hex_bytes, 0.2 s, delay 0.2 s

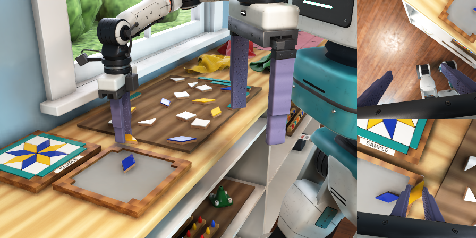R -149 432 933, 1 100 0, 28 -1 96, 30. L 109 233 559, 0 100 0, -22 0 97, 128. Base. Camera 485, -1 39 92, 100 2 0

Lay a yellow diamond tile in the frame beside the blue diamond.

7AA67883380B7FF8F5CFA800800800800800800000800800800
